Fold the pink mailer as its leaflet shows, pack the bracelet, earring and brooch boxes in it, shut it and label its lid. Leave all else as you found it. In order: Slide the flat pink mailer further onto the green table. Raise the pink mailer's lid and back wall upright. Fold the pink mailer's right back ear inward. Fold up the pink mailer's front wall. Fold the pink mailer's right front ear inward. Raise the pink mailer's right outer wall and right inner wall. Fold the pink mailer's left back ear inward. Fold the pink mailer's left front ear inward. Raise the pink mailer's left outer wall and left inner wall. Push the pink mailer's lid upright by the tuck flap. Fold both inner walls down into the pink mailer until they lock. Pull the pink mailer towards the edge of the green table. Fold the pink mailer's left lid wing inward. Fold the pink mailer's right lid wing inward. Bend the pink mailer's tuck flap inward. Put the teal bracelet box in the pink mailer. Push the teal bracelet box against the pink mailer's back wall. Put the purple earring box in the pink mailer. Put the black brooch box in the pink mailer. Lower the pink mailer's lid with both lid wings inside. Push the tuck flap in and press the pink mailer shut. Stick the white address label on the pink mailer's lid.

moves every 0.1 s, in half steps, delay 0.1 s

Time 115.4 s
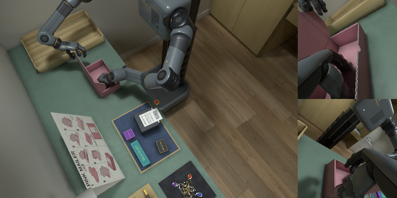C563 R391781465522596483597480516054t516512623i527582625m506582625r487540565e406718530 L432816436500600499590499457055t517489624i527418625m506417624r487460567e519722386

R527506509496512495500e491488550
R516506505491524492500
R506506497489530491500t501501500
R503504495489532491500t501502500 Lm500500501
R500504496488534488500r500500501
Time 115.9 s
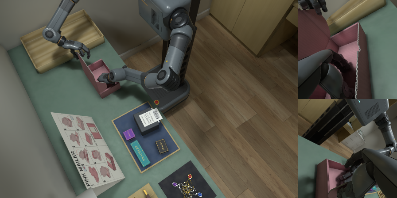C563 R396781465522593470597476497056t516509623i527582625m506582625r487540567e405717545 L432816436500600499590499457055t517489624i527418625m506417624r487460567e519722386

R500504496488534488500t501504500 Lm500501501
R500502496487534490500
R500500496487534490500t501504500 Lt502493500
R500500496487532490500t501505501
R500500496487532490500 Li500499500
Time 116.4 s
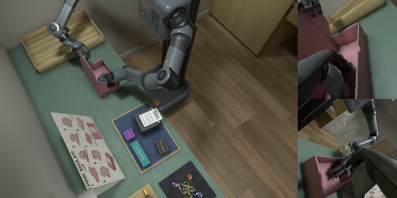C563 R396780463517587453589466470056t516509624i527582625m506582625r487540567e406720560 L432816436500600499590500457055t517489624i527418625m506418625r487460567e519722386

R500500496487534490500t501506500 Li500500499
R500500496487534490500r500500499 Li500500499
R501500494487532490500 Lt502492500i500501500
R501500494487532490500t502506500 Li500500501
R501500494488534493500
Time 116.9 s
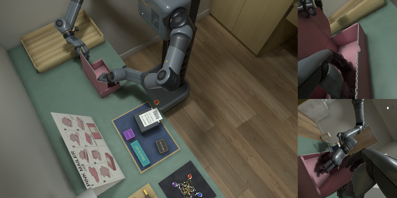C563 R396779462507579439573454449054t516511624i527582625m506582625r487540567e411723573 L432816436500600499590500457055t517490624i527418624m506418625r487460567e519722386

R500500496488534493500
R500500496487532490500 Lt502491500
R500500496487532490500
R500500496486534492500
R500500496486534492500t502503500
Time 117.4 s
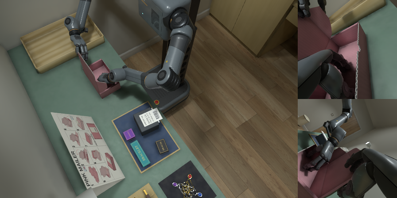C563 R396778461492572431550443435053t516513624i527582625m506582625r487540567e418728584 L432816436500600499590500457055t517489624i527418625m506418625r487460567e519722386

R500500496486534492500
R503500495486534492500t503502499 Lt502491500
R509500493486534492500t503501499m500500499 Lm500501500
R513500494487534490500 Lm500501500
R519500488489532491500t503500500 Lt502490500m500500499
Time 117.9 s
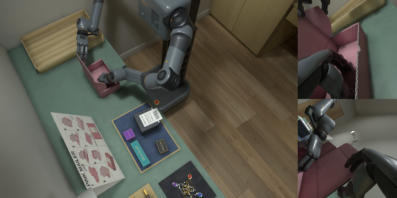C563 R398778461476565428524432431052t516513623i527582625m506581624r487540567e432746592 L432816436500600499590500457055t517489624i527418625m506418625r487460567e519722386

R528500480488530493500 Lm500501500
R532498470491524495500m500501501 Lm500500501
R525498461t503501501m500501501 Li500501500m500500501
R517500464
R506504478
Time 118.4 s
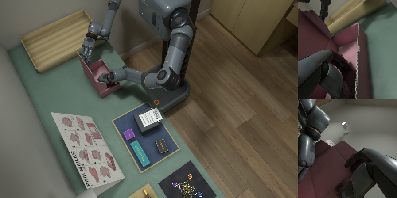C563 R405777454466562429510427432055t518511624i527582625m506582625r487540567e447765587 L432816436500600499590499457054t517488624i527417625m506418625r487460567e519722386

hold
R498502496498500499500t501502500
R488502509500498500500 Li500502499m500499500
R469504533503492502500t500502500 Lt502490499
R456498555505488503500 Lt502491499i500501500
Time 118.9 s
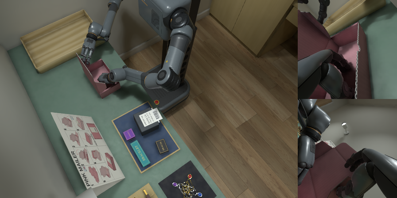C563 R402777456468562429512428432054t519512624i527582625m506582625r487540567e444761589 L432816436500600499590499457053t517488624i527419624m506417624r487460567e519722386

R455484569503490502500 Li500499501
R468480558t499500500
R485490529500498500500t499499500 Li500498501m500500501
Rt499499500
Li500497500
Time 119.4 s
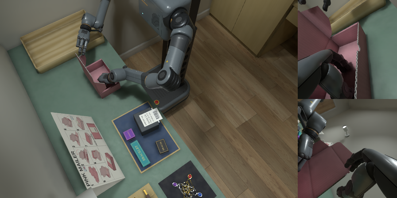C563 R397773468470562428517429432053t518512624i527582625m506582625r487540567e440747598 L432816436500600499590500457053t517488623i527420625m506417625r487460567e519722386

Lt502492500m500501500
hold
Li500497500
R492504498
hold
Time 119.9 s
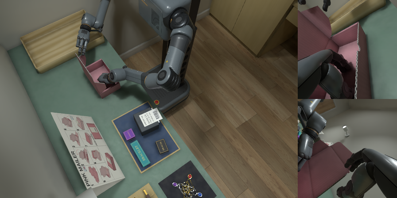C563 R396774468470562428517429432054t517512624i527582625m506582625r487540567e440747598 L432816436500600499590500457053t517488623i527419625m506417624r487460567e519722386

Li500496500
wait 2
Rt499499500i500501500 Lm500501500
Rt499494500i501506501m500503500r500499504 Lt502492501
Rt500486500i501514501m500511501r501499521
Rt500480499i502520499m500519501r499521546 Lm500502501
Rt500481498i501514499m500520500r496556549 Li500500501m500501501
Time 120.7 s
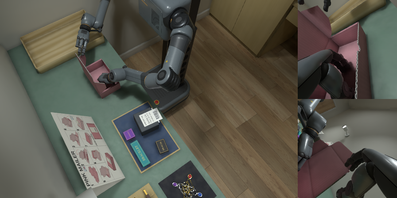C563 R396774468470562428517429432072t517502624i528593626m506590625r487538581e440747598 L432816436501600499590499457055t517488624i527416625m506418624r487460567e519722386

Ri501509498m500514499r495565529
Rr497539508
Rr498517498 Lt502492499i500501500
Rr499508498
Ri500501500
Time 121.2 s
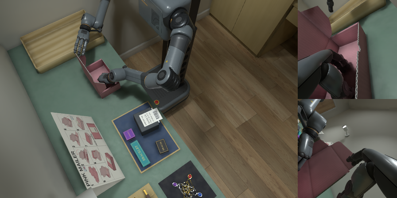C563 R396774468470562428517429432096t516487622i529605624m506607625r482602622e440747598 L432816436500600499590499457055t517489624i527416625m506419625r487460567e519722386

Li500502499
R496498500503502495500t500510502i500496501m500496500r500495500
R490484506511510486500t500516502i499491501m500490500r501489500 Lm500499500
R486470512518516478500t500516501i499490500m500489500r501487500
R486466512520518474500t500512500i499491499m500489500r501488500
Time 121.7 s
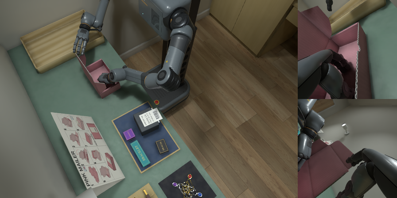C563 R395771469471568433508432427083t517499624i528597626m506600625r483599621e438742600 L432816436500600499590499457054t517489624i527418624m506418624r487460567e519722386

R485464510520518474500t500511500i499491499m500488500r501487500
R484464504520520477500t500513500i499488500m500488500r501488500 Li500500501
R484462495520520477500t500508500i499487500m500488500r501488500e471450494
R486458480519522479500t500505500i499489500m500488500r500495500
R489458468521524480500t500502500i500495500m500495500r500495500
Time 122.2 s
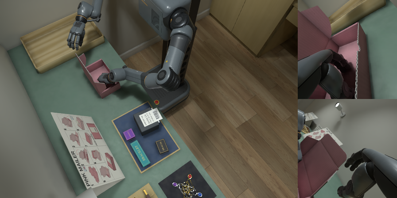C563 R392761471479585452479448417048t517516624i527579625m506582625r485579621e430728599 L432816436500600499590500457054t517488623i527418625m506418625r487460567e519722386

R489460463521524480500t500502500i500497500m500496500r500496500
R492462463520526482500t500503499i500497499m500498499
R498470460519526483500t500499500i500499500m500499500r500499500 Li500499500
R504480454518528485500t500504500i500497500m500498500
R507484453520528486500t501514498i499493499m500496499
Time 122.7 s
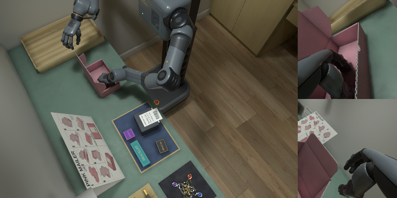C563 R392751462486595473451470418041t517518623i526574624m506576625r485575621e417729581 L432816436500600499590500457054t517488623i527418625m506418625r487460567e519722386

R508486451520528486500t500501500i500501500m500499500
R508488451518528485500t500496500m500501500 Lt501493500
R508492451518528485500
R509498450517530487500
R508510451513528489500 Li500499500
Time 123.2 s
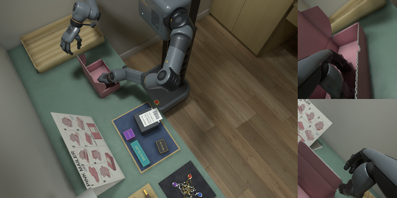C563 R395747450495600493428492431039t517519623i526575624m506575624r485576621e407730554 L432816436500600499590500457054t517488623i527418625m506418625r487460567e519722386

R506528459505522499500
R500544472498516508500
R496554486489508514500e508524507
R495562497485502521500e511528529
R496564500484500523500
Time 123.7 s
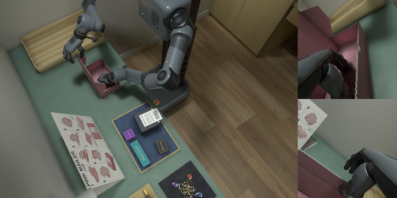C563 R397757442489599493418487444040t517519623i526575624m506575624r485576621e409735548 L432816436500600499590499457054t517488623i527418625m506418624r487460567e519722386

R498560499484500523500
R498552499484500523500
R500540500481498524500 Lm500499501
R502522504479498527500
R504508505480500530500 Li500498500
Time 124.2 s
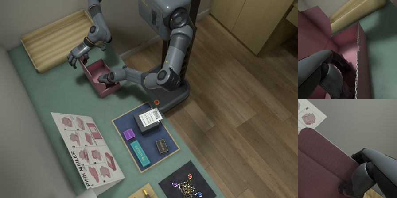C563 R397770442467591477425460448040t517519623i526575624m506575624r485576621e413744555 L432816436500600499590499457054t517488623i527418625m506418625r487460567e519722386

R504504505480500530500e510516518
R502504501478500529500
R493508496480500526500
R484514491485500521500
R479522488491500516500
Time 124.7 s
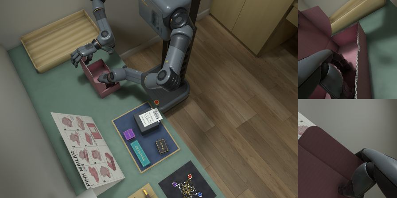C563 R397769442444573461440432458041t517518623i526576624m506575624r485576621e416748558 L432816436500600499590500457054t517488623i527417625m506418625r487460567e519722386

R481530489495500509500
R491536495498500503500t500502500r500497500 Li500501500
R499536502t501506500i500496500m500498500r500495500 Lt502494500
R496530502502500501500t500500501i500498500m500501500r500501500
R492516498m500501500 Lm500499500
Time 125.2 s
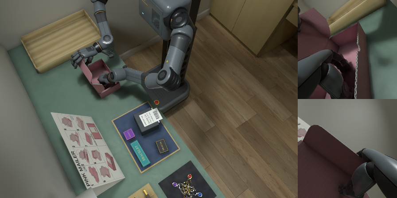C563 R397773441440568458444427461037t517521623i526575624m506574624r485572621e418751558 L432816436500600499590500457054t517488623i527417625m506418625r487460567e519722386

Rt500497500m500501500 Li500501500
Rt500498500
Li500502500
R495504497500500500500 L497504498500500500500
Rt500501500i500499501
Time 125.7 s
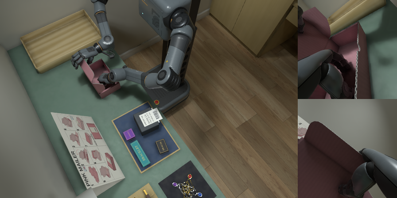C563 R397773441440568457444427461041t517518624i526575624m506575624r485576621e418751559 L432816436501600499590499457051t518485624i527417625m506417624r487460567e519722386

Rt500501500 L497504498t500499500
Lt499503500
Lt499504500
L498504499t499505500
R491512499502502501500t500502499i500500499 Lt499505500
R488518500t501503499r500499500 Lt499505500m500500501
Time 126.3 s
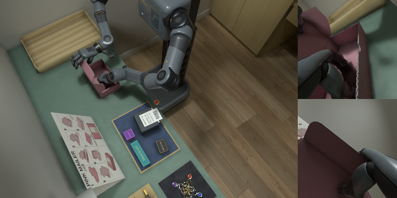C563 R396773441440568458444427461041t517517624i526574625m506575624r485576621e418751559 L431816436500600499590499457052t518486623i527419625m506417625r487460567e519722386

R490518501 Lt499504500i500499500
Ri500501500 Lt499503500m500501500
R491514499501502498500t500500501 Lt499500500
Rt500499501 Lt500499500
hold
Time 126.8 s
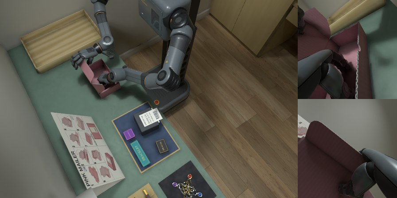C563 R396774441440568458444427461040t517519624i526575625m506575624r485575621e418751558 L432816436500600499590500457056t517490623i527418625m506417625r487460567e519722386

R493510500 Lt500498500m500501500
Rt500498500i500502500m500502500r500502500
R493514500t500492500i501509500m500507500r499509500
R495518501t500487500i502516500m500513500r499513501 Lt500498500
R495522501503502499500t500483500i502522499m500516500r499516500 Lm500502500
R493522500t500482500i502521498m500517500r498522499 Lt500497500
R493522500501500498500t500482498i502523495m500517500r498524496
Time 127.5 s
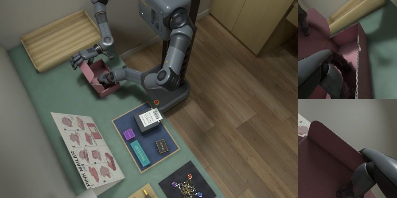C563 R396776441440569459444427461074t517503624i528596624m506591625r483591622e418752558 L432816436500600499590499457055t517489623i527418625m506418625r487460567e519722386

R496520500501500498500t500487498i502518494m500513500r498524495
R494520499i501511495r498516495
R490520497i500502498r500500501
R490518497i500500499r501491504
R490518497i500499500r501490504
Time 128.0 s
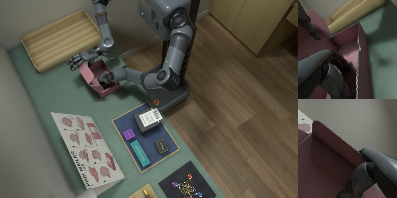C563 R396780441440569459443428461096t517487622i530613620m506606625r481616618e419753558 L431816436500600499590499457054t517489623i527418625m506418625r487460567e519722386

R489516496i500499500r501494502
R487516495i500500499
R485516494i500500499
R483518493i500499500r500499500 Lt500498501
R482518492500500500500i500498500e496498491
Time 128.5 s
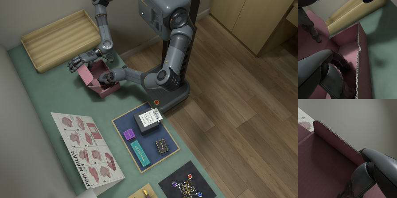C563 R394782440440569459444427461096t517487622i529610622m506607625r482608621e419754557 L432816436500600499590499457054t517488623i527418625m506418625r487460567e519722386

R483520493i500497501e496498491 Lm500499500
R486518496 Lm500499500
R491512499i500496501 Lt500499500
R496492502507502492500i499495502
R498470503511502486500 Lt500499499
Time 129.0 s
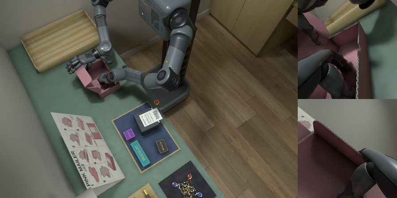C563 R392783439440569459444427461096t517487622i529609622m506607625r482607621e418753556 L432816436501600499590499457053t517488624i527418625m506418625r487460567e519722386

R498454503513502482500i500497501
R501446503513500482500e481470500 Lt500499499
R508444507514500480500e481466500
R514442511515500479500i500504499e483468497
R523440516518500473500e482466494 Lm500499500
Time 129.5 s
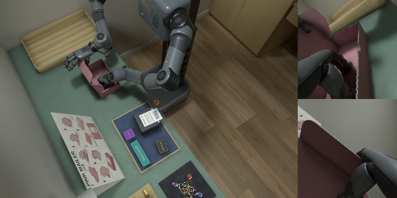C563 R394770441453583468432444453096t517487622i529601625m506607625r482607621e414745556 L431816436500600499590499457053t517488623i527418625m506418624r487460567e519722386

R528436519520500470500e481464489
R530434520522500471500e481464482 Lt500500501
R531440518522500471500i500501500e482466475
R521462512514500480500 Lt500501500
R507486504
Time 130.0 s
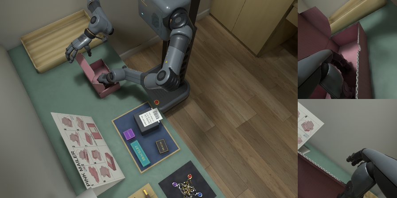C563 R402753446477596484421472445096t517487622i529606623m506607625r482607621e410737553 L431816436500600499590499457053t517487624i527418625m506418624r487460567e519722386

Lt500502500
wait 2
Lt500502500
R501500498
R503500499
R503500499
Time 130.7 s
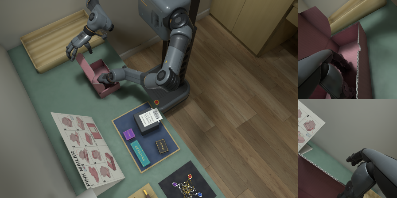C563 R403753447478597485420474445096t517487622i529605624m506607625r482607621e410737552 L431816436500600499590499457053t517488623i527418625m506418624r487460567e519722386

Lt501503500
hold
hold
hold
Lt500502501
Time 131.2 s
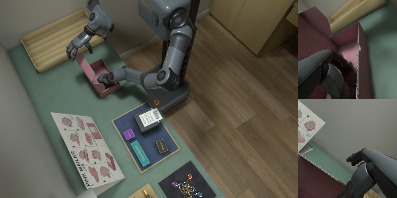C563 R403753446478597485420474445096t517487622i529605624m506607625r482607621e410737552 L431816436500600499590499457054t518489623i527419625m506418624r487460567e519722386

Li500499501
hold
Lt499501500
Lt499499500i500501500m500501500
Lt500492499i500504499m500504499r500499498
Lt500485498i499508499m500507499r500500497
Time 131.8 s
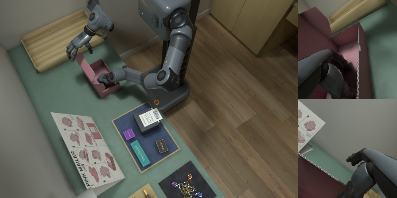C563 R403753446478597485420474445096t517487622i529605624m506607625r482607621e410737552 L431816436500600499590499457053t517489624i527419625m506419624r487460567e519722386

Lt500483498m500507499r500500497
Lt500490499i500503500m500503500r500500497
Lt500501500i500499500m500499500r500500497
Lt500510501i500497500m500497501r500500503
Lt500515501i501492500m500494501
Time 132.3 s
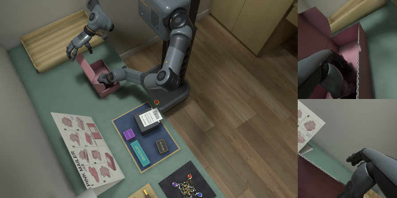C563 R403753446478597485420474445096t517487622i529605624m506607625r482607621e410737552 L431816436500600499590500457037t517477623i526424624m506423624r487460563e519722386

Lt500515501i501491501m500495501
Lt499514500
Lt499511500i500499500
Lt500503500
Lt500496500
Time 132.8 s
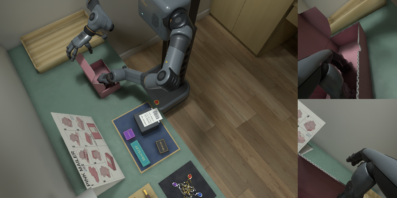C563 R403753446478597485420474445096t517487622i529605624m506607625r482607621e410737552 L431816436500600499590500457060t517494623i527416625m506419624r487460566e519722386

Lt500494500i500501500
Lt500494500m500499500
Lt500495500i500502500
Lt501495500
hold
Li500503500
Lt501496500
hold
Li500503500
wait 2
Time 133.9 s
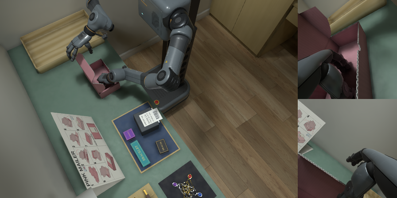C563 R403753447478597485420474445096t517487622i529605624m506607625r482607621e410737552 L431816436500600499590499457053t517488624i527418625m506418624r487460566e519722386

hold
Lt500498501m500501500
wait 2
Lt500499500i500499500
hold
Lt501500500i500498500
Lt500501500
Li500498500
Lt500501499
Lt500501499
Lt500501499
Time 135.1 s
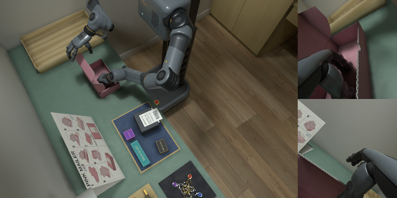C563 R403753447478597485420474445096t517487622i529605624m506607625r482607621e410737552 L431816436500600499590499457053t517487623i527418625m506418624r487460566e519722386

Lt500502500
Li500498500
hold
hold
Lm500499500
hold
Lt500502501
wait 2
Li500501500
